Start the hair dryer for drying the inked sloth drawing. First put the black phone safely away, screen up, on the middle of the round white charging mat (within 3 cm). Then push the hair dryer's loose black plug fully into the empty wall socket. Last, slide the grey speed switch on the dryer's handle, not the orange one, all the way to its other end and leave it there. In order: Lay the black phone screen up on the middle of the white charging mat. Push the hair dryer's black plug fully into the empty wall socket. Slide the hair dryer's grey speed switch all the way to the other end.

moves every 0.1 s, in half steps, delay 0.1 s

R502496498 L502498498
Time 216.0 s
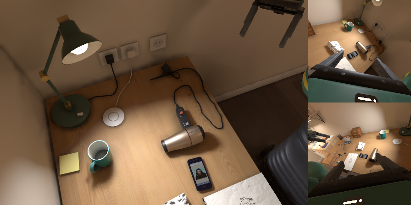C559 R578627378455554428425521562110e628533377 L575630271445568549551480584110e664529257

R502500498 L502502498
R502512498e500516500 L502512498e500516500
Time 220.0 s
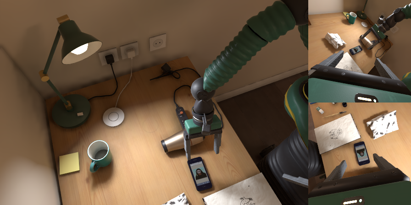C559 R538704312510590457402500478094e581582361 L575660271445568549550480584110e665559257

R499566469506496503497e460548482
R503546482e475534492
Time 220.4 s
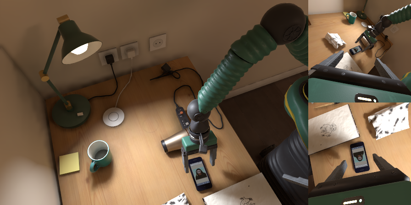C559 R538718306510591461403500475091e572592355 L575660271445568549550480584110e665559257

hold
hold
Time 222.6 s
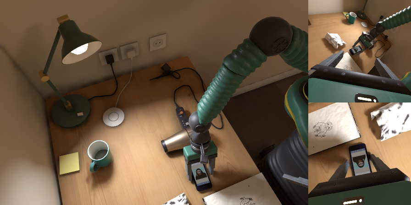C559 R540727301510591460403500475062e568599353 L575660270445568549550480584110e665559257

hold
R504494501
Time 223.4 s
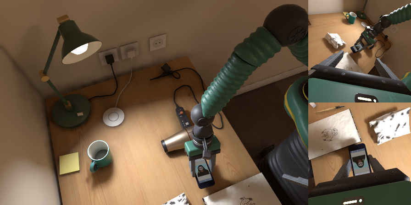C559 R540713301510591460403500475060e575589353 L575660271445568549551480584110e665559257

R502420498
R502446498
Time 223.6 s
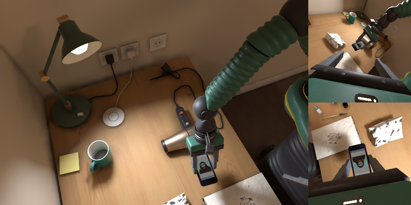C559 R540700301510591460403500475060e582580352 L575660270445568549551480584110e665559257

R502472500500500500500
R502488500
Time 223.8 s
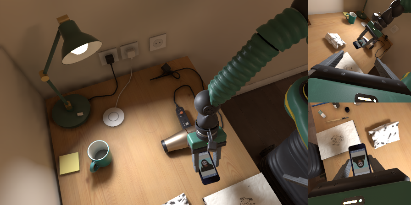C559 R540697301510591460403500475060e584579352 L575660270445568549551480584110e665559257

hold
hold
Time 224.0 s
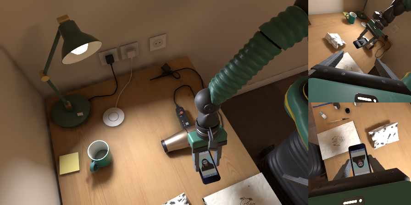C559 R540695301510591460403500475060e584579352 L575660270445568549551480584110e665559257

B500499500
B500491500
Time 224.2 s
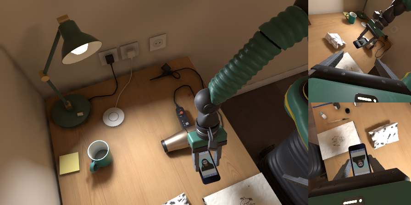C559 R540695301510591460403500475060e584579352 L575660270445568549551480584110e665559257

B499477500
B498462500
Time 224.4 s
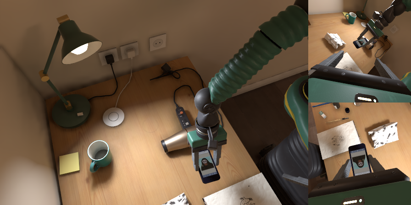C559 R539695304510592461403500475060e583579356 L574660272445567550551479584110e663559262

B498452500
B498448500
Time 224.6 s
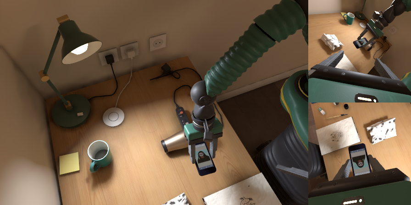C559 R536695311510592461403500475060e581579361 L571660280445567550551479584110e661559266

B498452500
B499462500
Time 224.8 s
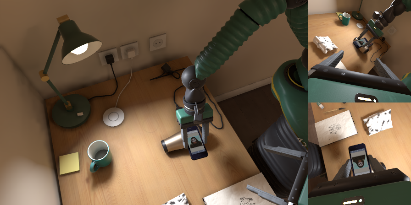C559 R531696325510591460403500475060e577579373 L566660294445568549551480584110e657559277

B499476500
B499491500
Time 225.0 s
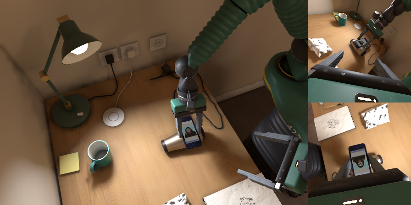C559 R528696333511591459403500475060e573579381 L563660302446568549550480584110e654559286

hold
hold
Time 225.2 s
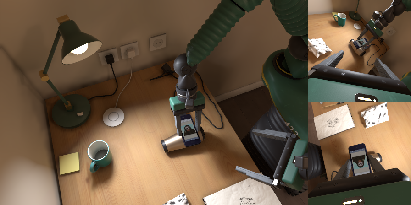C559 R528696332510591460403500475060e573578382 L563660302445568549550480584110e653559288

hold
hold
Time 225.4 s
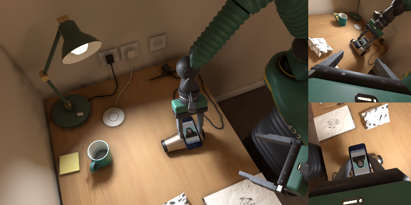C559 R529695330510591461403500475060e573578382 L564660299445567550550479584110e653559288

hold
hold
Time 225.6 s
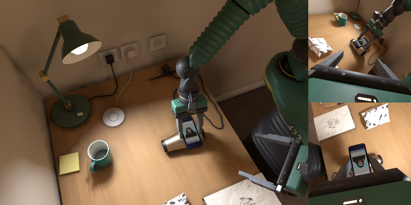C559 R528696332510591460403500475060e573579383 L563660301445568549550479584110e653559288

hold
hold
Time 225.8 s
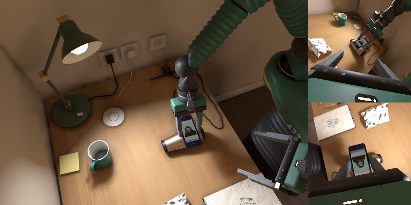C559 R528696332510591460403500475060e573579383 L563660301445568549550480584110e653559288

R500496500
R489496504500508500500
